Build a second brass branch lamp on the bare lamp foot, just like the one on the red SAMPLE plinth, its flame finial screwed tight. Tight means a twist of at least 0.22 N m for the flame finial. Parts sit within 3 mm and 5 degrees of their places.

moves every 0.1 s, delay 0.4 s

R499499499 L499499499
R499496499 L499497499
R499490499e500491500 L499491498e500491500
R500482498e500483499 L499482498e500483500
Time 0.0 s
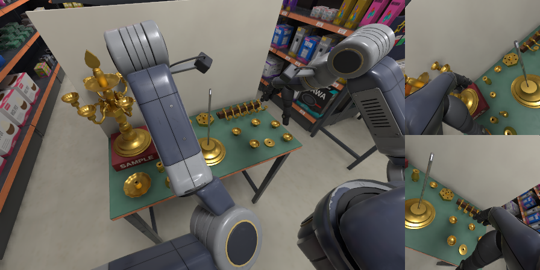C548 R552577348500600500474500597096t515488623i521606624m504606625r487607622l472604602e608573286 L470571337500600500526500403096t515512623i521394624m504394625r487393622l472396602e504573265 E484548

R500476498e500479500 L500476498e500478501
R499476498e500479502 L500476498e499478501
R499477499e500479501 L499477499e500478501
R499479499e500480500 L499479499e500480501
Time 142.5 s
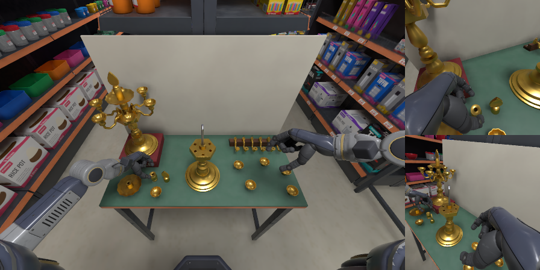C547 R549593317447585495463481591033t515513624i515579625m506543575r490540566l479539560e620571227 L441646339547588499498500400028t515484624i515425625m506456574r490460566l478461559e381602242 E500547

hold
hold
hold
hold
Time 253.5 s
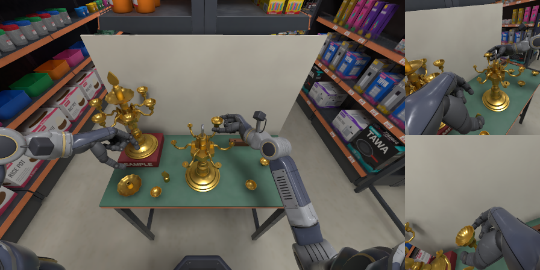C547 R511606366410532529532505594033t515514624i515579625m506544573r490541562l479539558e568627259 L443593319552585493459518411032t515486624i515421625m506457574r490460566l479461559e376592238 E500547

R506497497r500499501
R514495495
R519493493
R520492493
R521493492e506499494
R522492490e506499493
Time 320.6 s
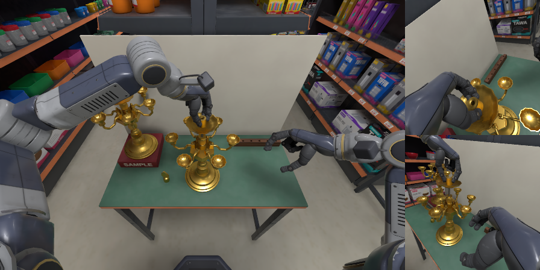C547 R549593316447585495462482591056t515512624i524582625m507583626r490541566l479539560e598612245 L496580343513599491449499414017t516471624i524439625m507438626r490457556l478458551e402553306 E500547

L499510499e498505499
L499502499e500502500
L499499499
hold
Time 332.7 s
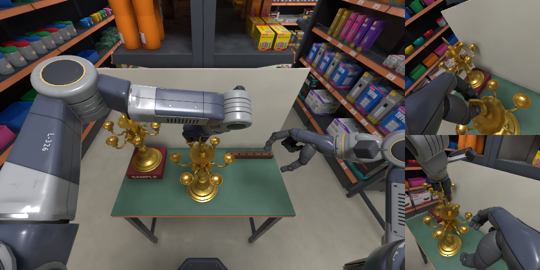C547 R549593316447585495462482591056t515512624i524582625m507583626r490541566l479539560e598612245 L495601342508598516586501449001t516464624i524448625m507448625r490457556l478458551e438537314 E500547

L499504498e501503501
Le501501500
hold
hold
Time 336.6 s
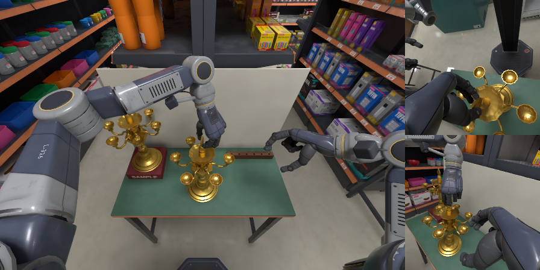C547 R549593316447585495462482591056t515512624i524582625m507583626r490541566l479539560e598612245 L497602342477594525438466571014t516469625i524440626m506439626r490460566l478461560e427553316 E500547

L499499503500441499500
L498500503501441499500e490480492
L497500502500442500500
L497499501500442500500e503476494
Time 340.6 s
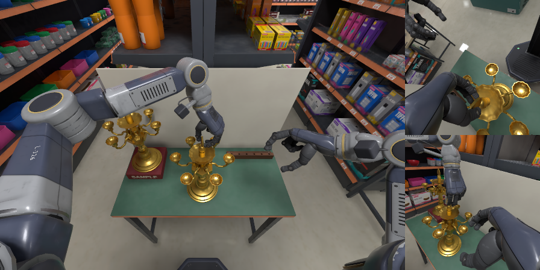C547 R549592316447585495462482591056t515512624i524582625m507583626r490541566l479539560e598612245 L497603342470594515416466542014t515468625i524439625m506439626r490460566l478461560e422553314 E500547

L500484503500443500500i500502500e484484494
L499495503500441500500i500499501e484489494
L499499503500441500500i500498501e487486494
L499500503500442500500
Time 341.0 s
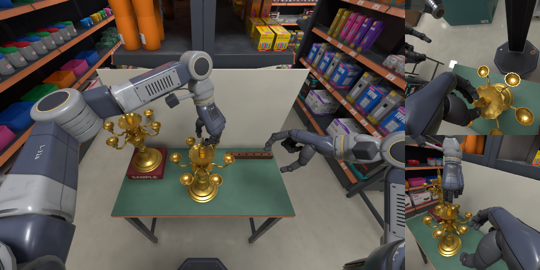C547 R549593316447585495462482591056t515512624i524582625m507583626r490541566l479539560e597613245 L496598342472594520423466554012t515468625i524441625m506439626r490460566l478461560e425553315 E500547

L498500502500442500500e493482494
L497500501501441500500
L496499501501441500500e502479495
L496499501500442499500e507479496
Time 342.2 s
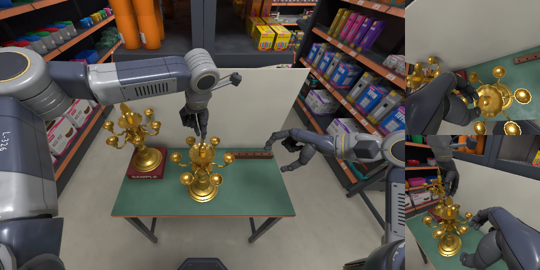C547 R549593316447585495462482591056t515512624i524582625m507583626r490541566l479539560e598612245 L495595343516594470544466417013t515467625i523440626m506439626r490460566l478461560e423533310 E500547

L500516501500534500500e491509501
L501504502500552500500e485504498
L503499500500558500500e482505497
L504499499500559500500
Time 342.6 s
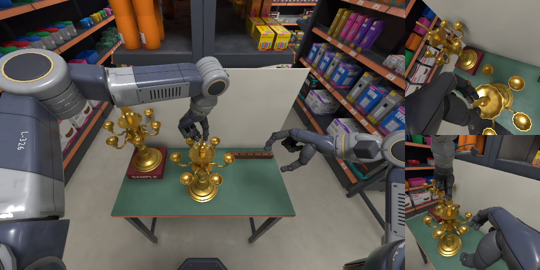C547 R549593316447585495462482591056t515512624i524582625m507583626r490541566l479539560e598612245 L495602343529594482580466450013t515467625i523440626m506439626r490460566l478461560e429534312 E500547

L504499499500559500500e484512498
L504499498500559499500i500502499e487513499
L503499496500558499500e489516500
L503499495501558500500e495518502
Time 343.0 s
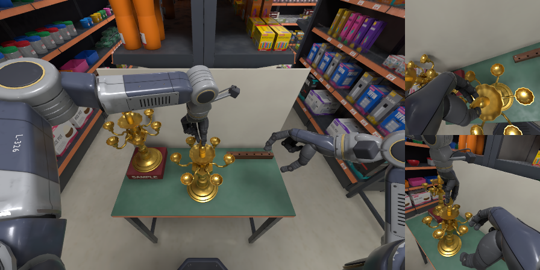C547 R549593316447585495462482591056t515512624i524582625m507583626r490541566l479539560e598612245 L496604343508594467523466409014t515468625i524438626m506439626r490460566l478461560e423537312 E500547

L502499495501559500500i500503499e499520503
L501500495500559500500e503520504
L500500494500559500500i500504499e508519505
L499499494500559500500e511517505
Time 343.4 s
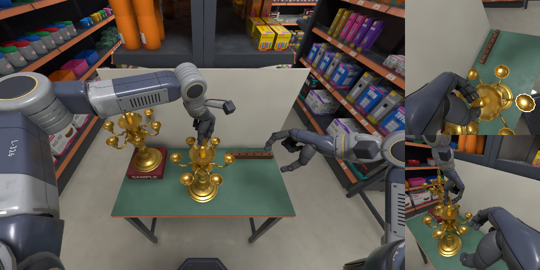C547 R549593316447585495462482591056t515512624i524582625m507583626r490541566l479539560e598612245 L496604343479594472444465425014t515467625i524438626m506439626r490460566l478461560e417543311 E500547

L498499494500559500500e516513506
L497500495500558500500e517508505
L496500495500558500500i500504499e519505505
L497492497500536500500e513499503
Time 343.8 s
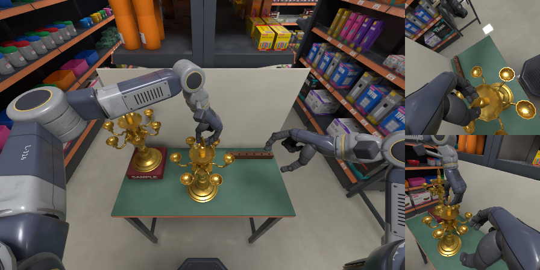C547 R549593316447585495462482591056t515512624i524582625m507583626r490541566l479539560e598612245 L497604342466594499406466496014t515467625i524438625m506439626r490460566l478461560e418551313 E500547

L499477500500490500500e500486499
L500472502500455500500e489483496
L499484503500443500500i499501500e484485494
L499496503500441500500i500498501e484488494
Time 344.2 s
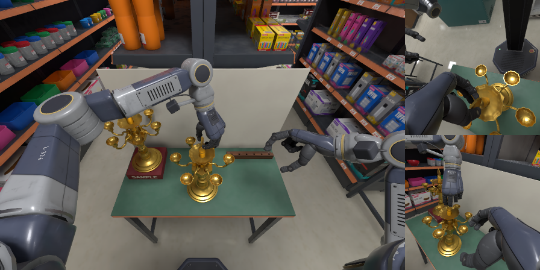C547 R549593316447585495462482591056t515512624i524582625m507583626r490541566l479539560e598613245 L496604342476594525435466568013t515468625i524439625m506439626r490460566l478461560e425555315 E500547

L499500503500441500500e486489494
L500499502501453499500
L499499500501476499500i500499500
hold
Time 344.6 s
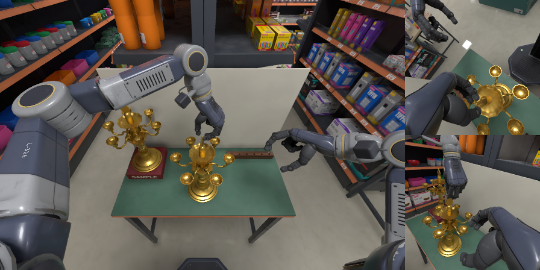C547 R549593316447585495462482591056t515512624i524582625m507583626r490541566l479539560e598612245 L496596342466594506407465516012t515467625i524442625m506439626r490460566l478461560e422548314 E500547

hold
L500500500500479500500e500490498
L499500500499458500500
L497500500499451500500e502481496
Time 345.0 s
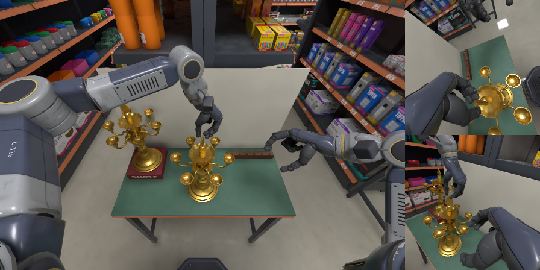C547 R549593316447585495462482591056t515512624i524582625m507583626r490541566l479539560e598612245 L496596343469594488413466465013t515467625i524440625m506439626r490460566l478461560e418545312 E500547

L497500500500450500500
L497499500500450500500
L496499500500450500500e511485499
L495500500500450500500
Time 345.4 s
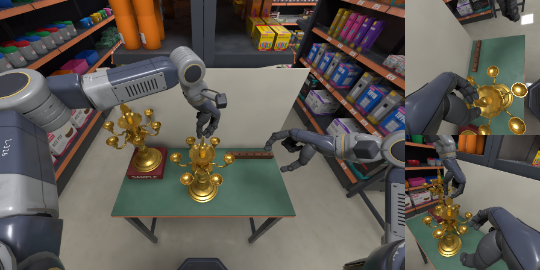C547 R549593316447585495462482591056t515512624i524582625m507583626r490541566l479539560e598612245 L497596343476594476434466434013t515467625i524440625m506439626r490460566l478461560e417541311 E500547

L496500498500450500500e513499504
L496499497500450500500e514502505
L496499497500450500500e517499504
L496500497500450500500e517497503
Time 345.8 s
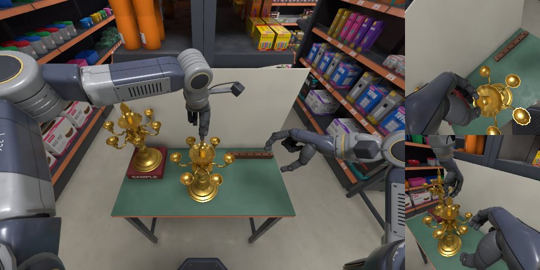C547 R549593316447585495462482591056t515512624i524582625m507583626r490541566l479539560e598612245 L496596343499594466498466406013t515467625i524440625m506439626r490460566l478461560e420534310 E500547

L497502497500454500500e516499503
L498515497500472500500
L498528498500494501500
L499521500500521500500
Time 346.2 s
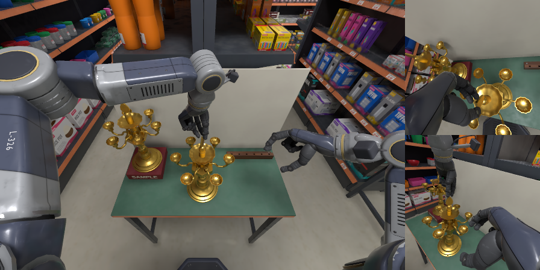C547 R549593316447585495462482591056t515512624i524582625m507583626r490541566l479539560e598612245 L496596343523594475563466431013t515467625i524440625m506439626r490460566l478461560e426532311 E500547

L501507501500542500500e488504499
L502500501500551500500e485501497
L504499500500553499500
L505500499500553499500e485508498
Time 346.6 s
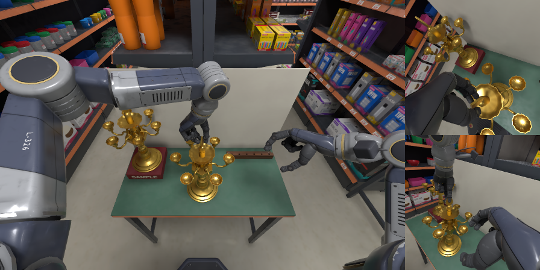C547 R549593316447585495462482591056t515512624i524582625m507583626r490541566l479539560e598612245 L495604342529594482580466451013t515467625i524439625m506439626r490460566l478461560e429535313 E500547

L505500499500553500500e486508498
L504500498500553500500e487512499
L504499497500553499500i500502500e489516500
L503499496500553499500e493517501
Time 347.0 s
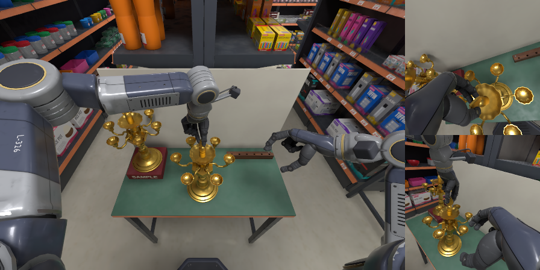C547 R549593316447585495462482591056t515512624i524582625m507583626r490541566l479539560e598612245 L496604343509594467524465409014t515467625i524438626m506439626r490460566l478461560e424538312 E500547

L502499495501553500500i499503499e496519502
L501500495501553500500e500519503
L500500495500553500500e505516504
L499499494500553500500i500503499e507514504
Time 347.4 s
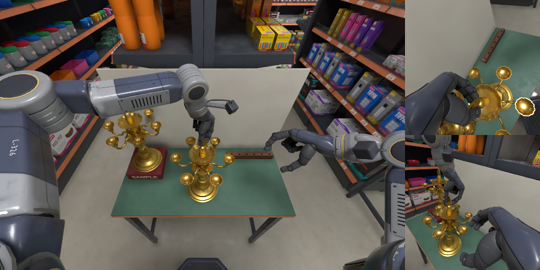C547 R549593316447585495462482591056t515512624i524582625m507583626r490541566l479539560e598612245 L497604343482594470451465420014t515467625i524438626m506439626r490460566l478461560e418542312 E500547

L499499494500553500500e511515505
L498500495500553500500e516512506
L497500496500553500500i500503499e516509505
L497499496500553500500e516505504
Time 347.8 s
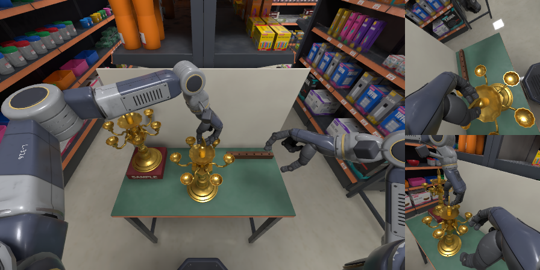C547 R549593316447585495462482591056t515512624i524582625m507583626r490541566l479539560e598612245 L497604342466594493408465480013t515467625i523438626m506439626r490460566l478461560e418549313 E500547

L497497497500545500500i500503499e515499503
L499484499500506500500
L501470501500464500500t499498499
L500477502500445500500e485483495
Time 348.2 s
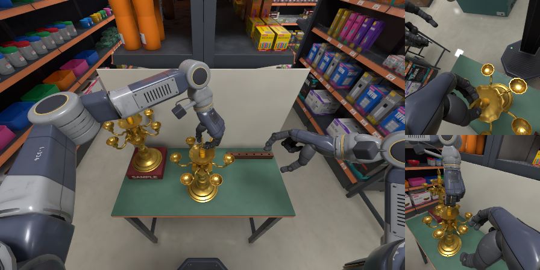C547 R549594316447585495462482591056t515512624i524582625m507583626r490541566l479539560e598613245 L497605341471594519422466552014t516468625i524439625m506439626r490460566l478461560e423555315 E500547

L499492502500442500500i500499501e483486494
L499499503501441500500i500498501e485487494
L499501503500441500500t500501501i500498501
L498500503500441500500e492483494
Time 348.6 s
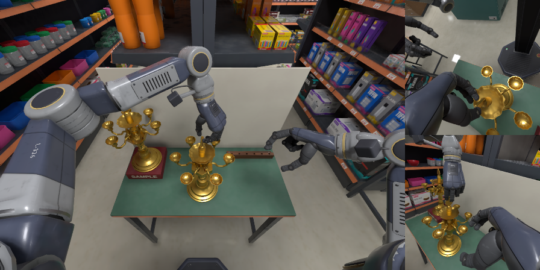C547 R549592316447585495462482591056t515512624i524582625m507583626r490541566l479539560e598612245 L497596341470594516417466544012t515467624i524442624m506439626r490460566l478461560e425551315 E500547

L497499502500442500500t500501500e496479494
L496499502500442499500e500477494
L496500501501441499500e506478496
L495499500500441500500e511481498
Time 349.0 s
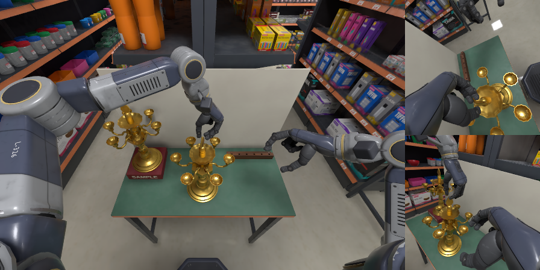C547 R549593316447585495462482591056t515512624i524582625m507583626r490541566l479539560e598612245 L497596342468594486414465463012t515467624i524440625m506439626r490460566l478461560e419545313 E500547

L496499499500441500500e514487500
L496500498500441500500e515499504
L496500498500442500500e517501505
L496500497500442500500e519499505
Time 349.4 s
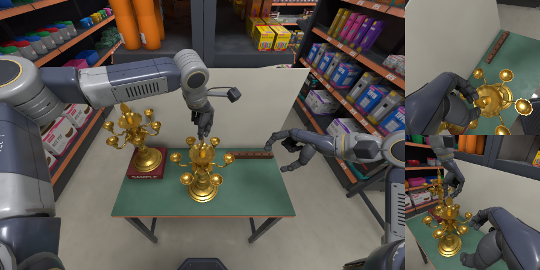C547 R549593316447585495462482591056t515512624i524582625m507583626r490541566l479539560e598612245 L496596343491594467475466410013t515468624i524440626m506439626r490460566l478461560e418536310 E500547

L496499496500445500500e518499504
L497499497500466500500e512501503
hold
L499500498500498500500
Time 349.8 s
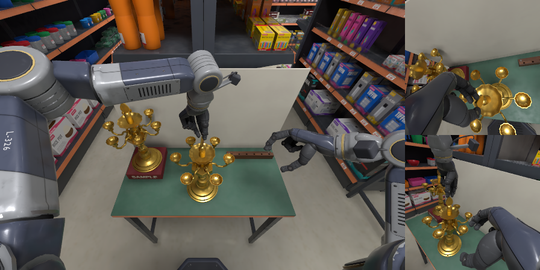C547 R549593316447585495462482591056t515512624i524582625m507583626r490541566l479539560e598612245 L496596343520594472554466423013t515468624i524440626m506439626r490460566l478461560e424532311 E500547

L499500498500500500500
hold
L499502499500500500500
L498515499500495500500
